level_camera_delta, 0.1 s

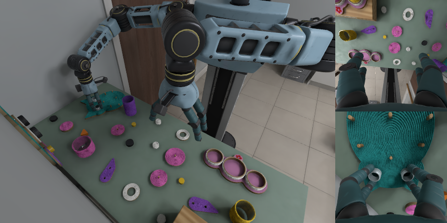R -371 591 643, 0 100 0, 48 0 -88, 68, tips 19 -43 131, 19 42 131, -19 41 131, -19 -42 131. L 24 337 292, 0 100 0, -87 0 50, 112, tips 19 66 131, 19 -66 131, -19 -66 131, -19 66 131. Base. Camera 618, 0 72 70, 100 1 0

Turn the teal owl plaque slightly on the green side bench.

R499500503500505500501t500500500m500500500r500500500 L500500500 B500500500
